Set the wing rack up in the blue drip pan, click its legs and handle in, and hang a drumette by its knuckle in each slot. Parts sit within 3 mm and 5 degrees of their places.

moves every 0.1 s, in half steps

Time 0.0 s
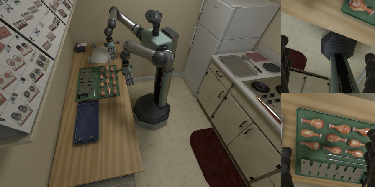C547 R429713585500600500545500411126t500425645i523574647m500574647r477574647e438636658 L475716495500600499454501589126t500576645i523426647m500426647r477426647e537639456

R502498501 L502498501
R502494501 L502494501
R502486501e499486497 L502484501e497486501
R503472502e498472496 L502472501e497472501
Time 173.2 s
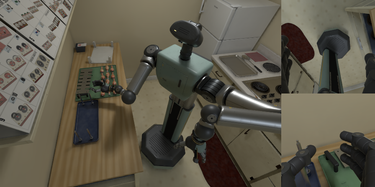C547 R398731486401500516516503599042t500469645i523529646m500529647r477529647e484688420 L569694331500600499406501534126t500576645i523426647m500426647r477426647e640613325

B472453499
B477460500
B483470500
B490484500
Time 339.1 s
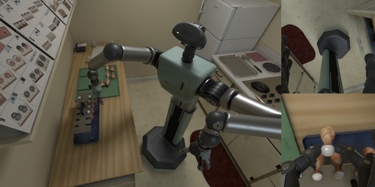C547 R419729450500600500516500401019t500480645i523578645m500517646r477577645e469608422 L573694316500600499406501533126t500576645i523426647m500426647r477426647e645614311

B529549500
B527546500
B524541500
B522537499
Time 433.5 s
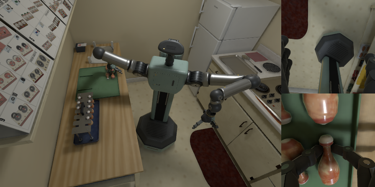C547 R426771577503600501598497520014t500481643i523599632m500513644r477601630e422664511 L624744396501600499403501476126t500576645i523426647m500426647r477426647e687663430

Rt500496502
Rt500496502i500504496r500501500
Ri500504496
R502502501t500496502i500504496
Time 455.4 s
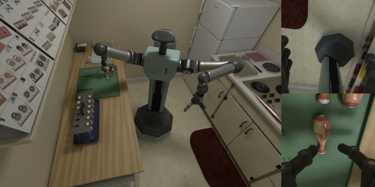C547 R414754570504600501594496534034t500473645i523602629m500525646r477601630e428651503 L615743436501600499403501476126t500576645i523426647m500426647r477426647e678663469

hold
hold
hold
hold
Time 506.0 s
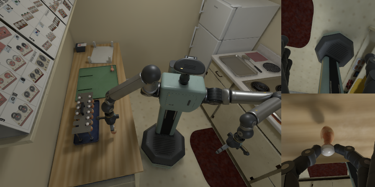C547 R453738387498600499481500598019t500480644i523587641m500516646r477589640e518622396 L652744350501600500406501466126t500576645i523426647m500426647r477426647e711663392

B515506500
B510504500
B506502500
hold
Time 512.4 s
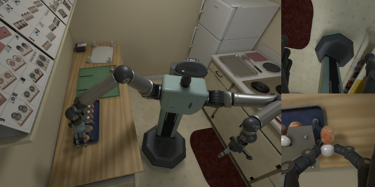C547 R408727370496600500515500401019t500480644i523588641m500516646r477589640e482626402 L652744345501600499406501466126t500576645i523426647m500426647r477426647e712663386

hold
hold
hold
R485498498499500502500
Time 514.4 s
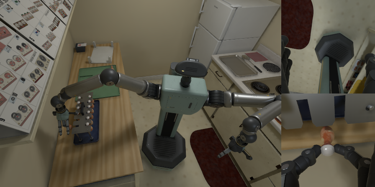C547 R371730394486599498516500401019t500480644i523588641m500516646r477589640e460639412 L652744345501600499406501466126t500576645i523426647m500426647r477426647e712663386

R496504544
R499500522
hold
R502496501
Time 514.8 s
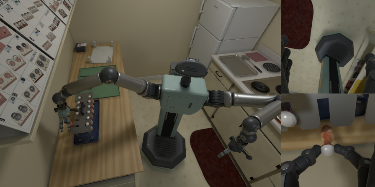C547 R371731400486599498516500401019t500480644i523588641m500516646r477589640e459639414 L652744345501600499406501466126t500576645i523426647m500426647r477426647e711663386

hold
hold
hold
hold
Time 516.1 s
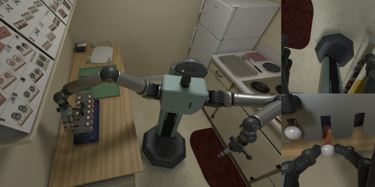C547 R377732401495600498517498402019t500480644i523588641m500516646r477589640e460637416 L652744345501600499406501466126t500576645i523426647m500426647r477426647e711663386

R542498508
R533500507
R522504506
R511504504
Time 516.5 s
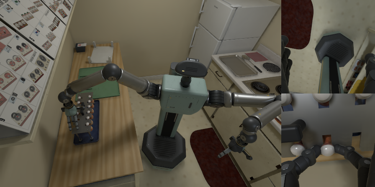C547 R384732402497600497517498401019t500480644i523588641m500516646r477589640e464633415 L652744345501600499406501466126t500576645i523426647m500426647r477426647e711663386

hold
hold
Rt500505498i500501499m500492497
Rt500502499i500501500m500497499
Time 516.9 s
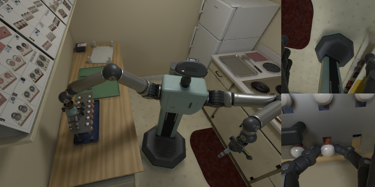C547 R385733402497600497517498401019t500480644i523587641m500517646r477589640e464633415 L652744345501600499406501466126t500576645i523426647m500426647r477426647e711663386

Rt500499500m500501500
Ri500501499
Rt500498500
Ri500499501m500500499
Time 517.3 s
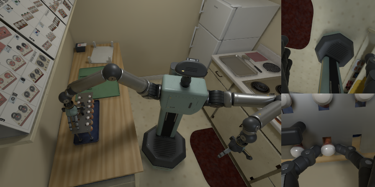C547 R385733402497600497517498401022t500479644i523587641m500519646r477589640e464633415 L652744345501600499406501466126t500576645i523426647m500426647r477426647e711663386

Rt500496500i500498502m500502499
Rt500494501i500499501m500504500
Ri500501500
Rt500495500
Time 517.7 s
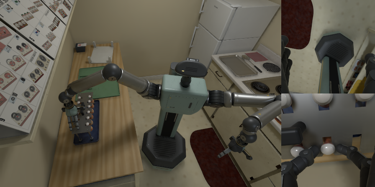C547 R385733402497600497517498401028t500476644i523587641m500521646r477589640e464633415 L652744345501600499406501466126t500576645i523426647m500426647r477426647e711663386

R501496503t500495500m500501500
R501484503
R502464501t500499500i500505496m500501500r500504497
R503432502500498500500t500501501i500506496m500502501r500506495
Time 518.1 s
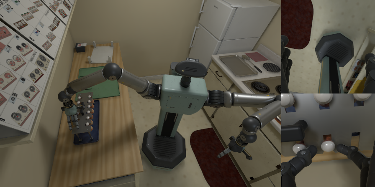C547 R385729403497600497517498401033t500472644i523587642m500522646r477590640e465632416 L652744345501600499406501466126t500576645i523426647m500426647r477426647e711663386

R507414511500494500500i500511492r500509493
R525434544500482500500r500509493
R543466578498468499500t500501500i500506496m500501500r500508494
R551488592498462499500i500508493
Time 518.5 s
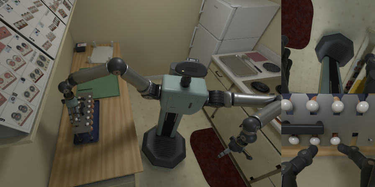C547 R390716411497600497530498405034t500473645i523595636m500524647r477600631e473625420 L652744345501600499406501466126t500576645i523426647m500426647r477426647e711663386

R552496594498460499500i500507494r500502498e527486485
R552498594499460497500r500502498
R552498594501460498500i500503497e512498479
R551498596500460500500r500503497e506504478
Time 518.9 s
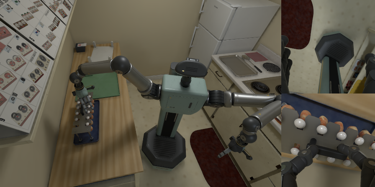C547 R401716432499600496557498418034t500473645i523602630m500525646r477600631e478623417 L652744345501600499406501466126t500576645i523426647m500426647r477426647e711663386

R551498596499460497500e499506486
R552498594499460497500
R551498596501460498500
R552500594500460500500
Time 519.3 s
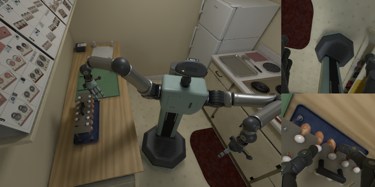C547 R413716452501600497580497439034t500473645i523602629m500525646r477600631e477624415 L652744345501600499406501466126t500576645i523426647m500426647r477426647e711663386

R552500594500460500500
R553498597501460498500
R551498596501460498500
R551500596501458498500
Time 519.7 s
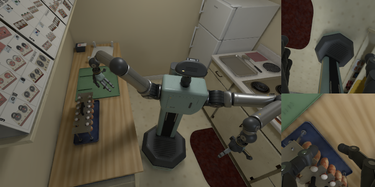C547 R424716473502600498594497466034t500473645i523602629m500525646r477600631e473625418 L652744345501600499406501466126t500576645i523426647m500426647r477426647e711663386

R551500596500458500500
R552498594500460500500
R552498594502460501500
R554500595503460499500
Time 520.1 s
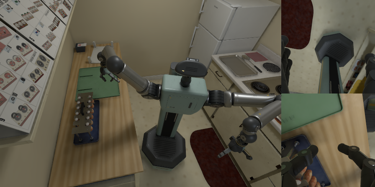C547 R436716493503600499600497496034t500473645i523602629m500525646r477600631e467628426 L652744345501600499406501466126t500576645i523426647m500426647r477426647e711663386

R549510591501462498500
R536542569500470500500
R523576545502480501500
R511596520e439562514
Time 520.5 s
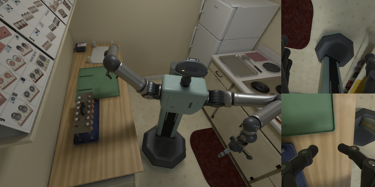C547 R444725508503600500598497519034t500473645i523602629m500525646r477600631e459634436 L653744346501600499406500466126t500576645i523426647m500426647r477426647e711663386

R506604506e430582506
R502602501e439582506
R503598502e449578508
R503574502e462564506
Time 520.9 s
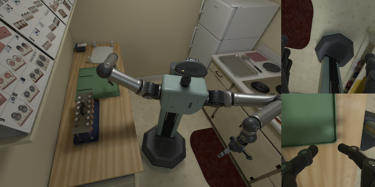C547 R444747509504600501598496520034t500473645i523602629m500525646r477600631e446651438 L652744345501600499406501466126t500576645i523426647m500426647r477426647e711663386

R503546502e479538504
R502522501e492516502
hold
hold
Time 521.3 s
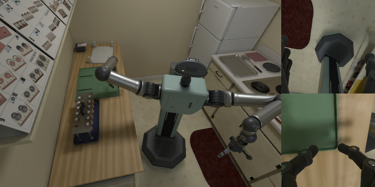C547 R444754509504600501598496520034t500473645i523602629m500525646r477600631e443656438 L652744345501600499406501466126t500576645i523426647m500426647r477426647e711663386

hold
B495498500
B487495500
B477490500
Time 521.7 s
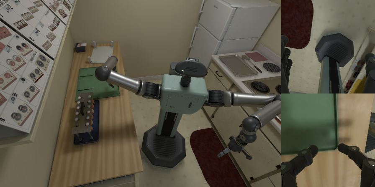C547 R444753510503600502598496520034t500473645i523602629m500525646r477600631e443656441 L652744347501600500406501466126t500576645i523426647m500426647r477426647e711663389

B468487500
B460483500
B454481499
B448478499
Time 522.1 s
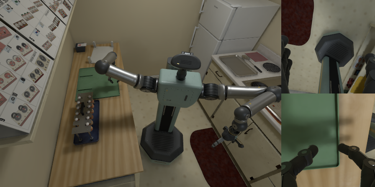C547 R440754529504600501598496520034t500473645i523602629m500525646r477600631e438656459 L647744365501600499406500466126t500576645i523426647m500426647r477426647e707663406

B443476500
B439474500
B438474499
B436474499
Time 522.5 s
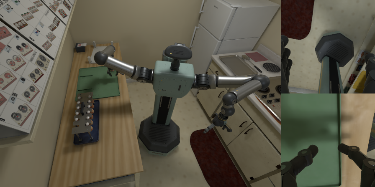C547 R433754556504600501598496520034t500473645i523602629m500525646r477600631e432656486 L641744392501600499406501467126t500576645i523426647m500426647r477426647e700663433

R502498501 B436474500
B441476500
B444477499
B450479499
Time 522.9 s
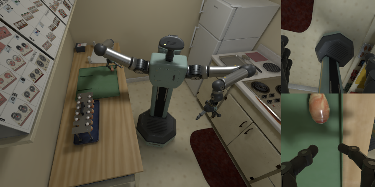C547 R427754584504600501598496520034t500473645i523602629m500525646r477600631e425656514 L634743420501600499406501467126t500576645i523426647m500426647r477426647e693663460

B455481500
B463485500
B472488500
B480492500
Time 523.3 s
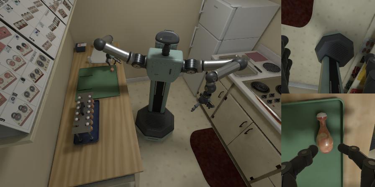C547 R422754602504600501598496520034t500473645i523602629m500525646r477600631e421656531 L629743438501600499406501467126t500576645i523426647m500426647r477426647e689663478

B489496500
hold
hold
hold
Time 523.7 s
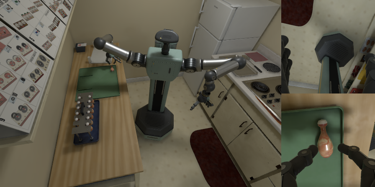C547 R422753605504600501598496519034t500473645i523602629m500525646r477600631e420656534 L629744440501600499406501467126t500576645i523426647m500426647r477426647e688663481

hold
hold
hold
hold
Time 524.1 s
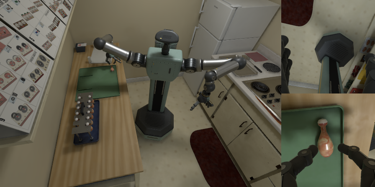C547 R422753604504600501598496519034t500473645i523602629m500525646r477600631e420656534 L629744440501600499406501467126t500576645i523426647m500426647r477426647e688663480

hold
R499512506t500501500m500499500r500502498
R494528510t500505500m500496500
R491550516502498501500e480546514
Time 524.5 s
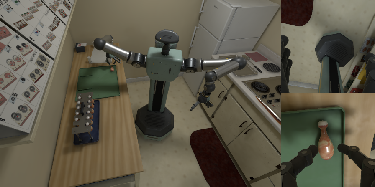C547 R421756605504600501598496519032t500474645i523602629m500524646r477600632e420658536 L629744440501600499406501467126t500576645i523426647m500426647r477426647e688663480

R490566517t500502500e476560518
R495562513t500508498i500497503m500487496r500501499e483546518
R499550506t500501500i500501500m500499500r500503497e489536512
R502532501t500507498i500498502m500491497r500502498e493526505
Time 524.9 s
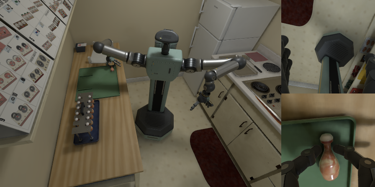C547 R420769608504600502598496521018t500480644i523602630m500515645r477599633e416669539 L629744440501600499406501467126t500576645i523426647m500426647r477426647e688663480

R502516501t500498501i500501499m500505502r500504496e494520499
Rr500503498
Ri500503497
Rt500497502r500504496
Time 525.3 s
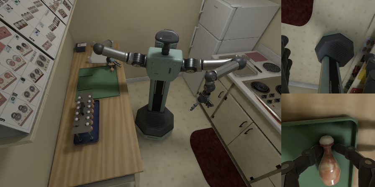C547 R419771607503600502598497521021t500480644i523600631m500519646r477600632e415671539 L629744440501600499406501467126t500576645i523426647m500426647r477426647e688663480

Rt500496502
Ri500504496r500502498
R502500501t500496502
R502496501t500495502
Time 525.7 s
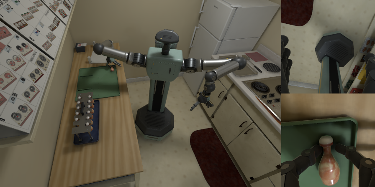C547 R420771608503600502598497520023t500479645i523600631m500520646r477602629e415671539 L629744440501600499406501467126t500576645i523426647m500426647r477426647e688663480

hold
hold
hold
Rt500505499i500502498m500497500
Rt500507499m500495500
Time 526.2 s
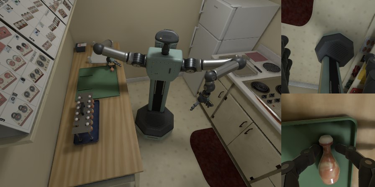C547 R420770607503600502598497521023t500478646i523600632m500519647r477603629e415671539 L629744440501600499406501467126t500576645i523426647m500426647r477426647e688663480

Rt500507499
Rt500506499i500503497m500495500
Rt500506500m500495500
Rt500502499m500498499
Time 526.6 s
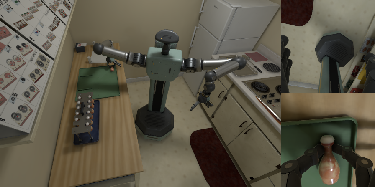C547 R420770607503600502598496521011t500485645i523599632m500513647r477603629e415671538 L629744440501600499406501467126t500576645i523426647m500426647r477426647e688663480

Rt500504499i500501499m500495498r500496503
Ri500499501m500495498r500494505
R502494501i500498501m500494498r500494505
R501488498i500498501r500495504
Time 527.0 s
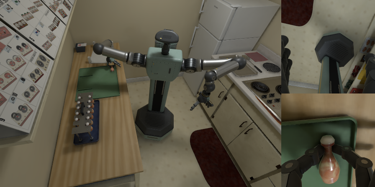C547 R420770607503600502598496521009t500486645i523596634m500512646r477597633e415670538 L629744440501600499406501467126t500576645i523426647m500426647r477426647e688663480

R501484498t500503499i500498501r500494504
R502480501i500495504m500496499r500494504
R501474505i500494504
R498470511
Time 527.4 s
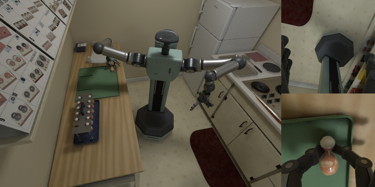C547 R420765608503600502598496520009t500486645i523591638m500512646r477591637e415669537 L629744440501600499406501467126t500576645i523426647m500426647r477426647e688663480

R498468512i500498501r500497502
R499468509i500499501
R502470501r500499501
R502474492i500499500e506482490
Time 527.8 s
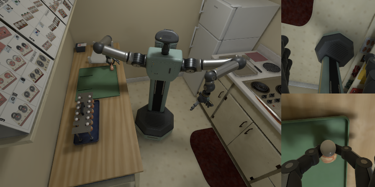C547 R419759608503600502598496521009t500486645i523590639m500512646r477590639e416668537 L629744440501600499406501467126t500576645i523426647m500426647r477426647e688663480

R505476480503500502500i500500499r500501500e514460471
R509480468511500502500i500501499e520450445
R512486459517500503500
R514492455521500503500
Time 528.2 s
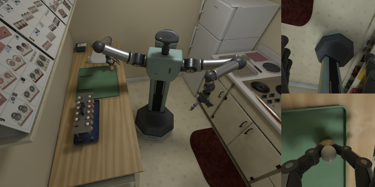C547 R421755601501599511598497520008t500486645i523590638m500512646r477591639e419659526 L629744440501600499406501467126t500576645i523426647m500426647r477426647e688663480

R512496459521500503500
R511500465519500504500
R508500477512500502500
hold
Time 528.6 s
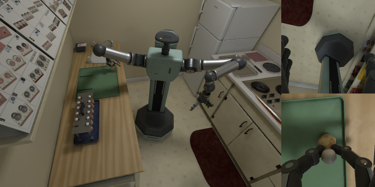C547 R423755594499597523598497520008t500486645i523590638m500512646r477590639e424656510 L629744440501600499406501467126t500576645i523426647m500426647r477426647e688663480

R502500501
hold
hold
hold
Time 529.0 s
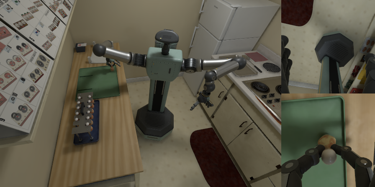C547 R422755595499597523598497520008t500486645i523590638m500512646r477590639e424656510 L629744440501600499406501467126t500576645i523426647m500426647r477426647e688663481

hold
R500502500
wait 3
Rt500501500m500498500
Rt500499500m500499500
R501502503m500501500
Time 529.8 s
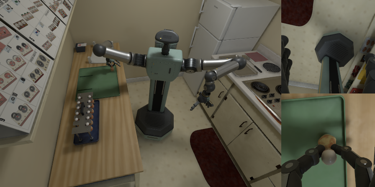C547 R422755594499597523598497520009t500486645i523590638m500512646r477590639e424656510 L629744440501600499406501467126t500576645i523426647m500426647r477426647e688663481

Rt500499500
Rt500499500m500502500
Rt500498500m500502500
Rt500494500i500501500m500506500r500501499
Rt500491500i500506496m500509500r500506495
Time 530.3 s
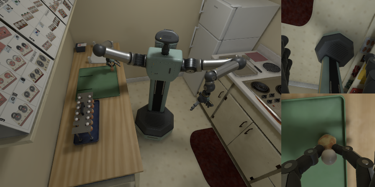C547 R422755594499597523598497520014t500483645i523591638m500515646r477590639e424656510 L629744440501600499406501467126t500576645i523426647m500426647r477426647e688663481

Rt500489500i500509494m500511500r500509493
Rt500488500i500509493m500512500r500509493
Rt500490500m500510500r500507495
Ri500504497r500504497
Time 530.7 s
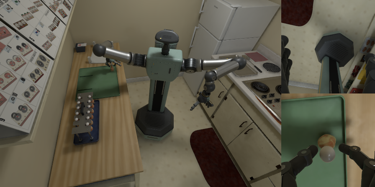C547 R422755594499597523598497520039t500471645i523600632m500528646r477600631e424656510 L629744440501600499406501467126t500576645i523426647m500426647r477426647e688663481

Rr500502498
Ri500501499
Ri500501499r500501499
Ri500502498r500504496
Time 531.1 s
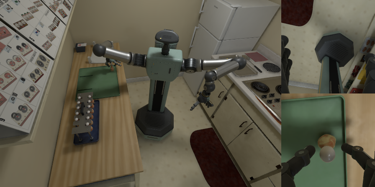C547 R422755594499597523598497520045t500468645i523601631m500531646r477599632e424656510 L629744440501600499406501467126t500576645i523426647m500426647r477426647e688663481

R502500501500506500500r500504496
R502498501499518502500
R499496502495540504500r500502498
R498496503493564508500
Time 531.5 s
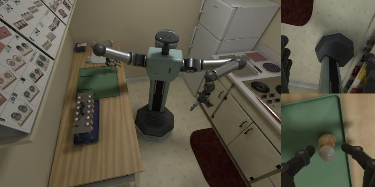C547 R422755594501598521600499504046t500468645i523601631m500531646r477599632e424656511 L629744440501600499406501467126t500576645i523426647m500426647r477426647e688663481

R500494504491580508500
R500492504490588510500
R500490504490592510500
R501488503490594510500e508472542
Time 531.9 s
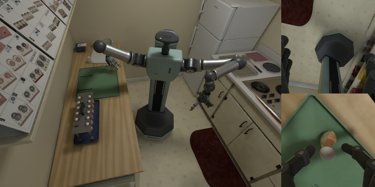C547 R422754595504599512583504444046t500468645i523601631m500531646r477599632e424652518 L629744440501600499406501467126t500576645i523426647m500426647r477426647e688663481

R502488504490592510500e513468542
R502488504490586510500
R501488503491572508500
R501490503494550506500e503490515
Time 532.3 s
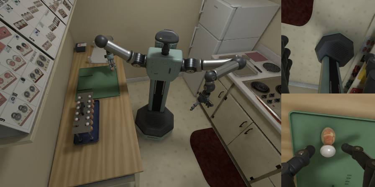C547 R422751595501600502533502406046t500468645i523601631m500531646r477599632e427646526 L629744440501600499406501467126t500576645i523426647m500426647r477426647e688663481

R501494503498528503500e495504504
R502498501499510502500
hold
R501500503
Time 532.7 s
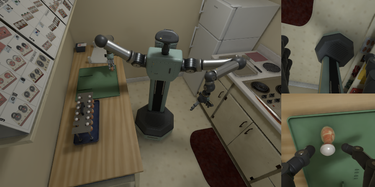C547 R423750595499600501520501402046t500468645i523601631m500531646r477599632e426646527 L629744440501600499406501467126t500576645i523426647m500426647r477426647e688663480

hold
Rt500503500i500502498m500497500
R502498501t500507500m500493500
R503498502499500497500t500510500m500490500
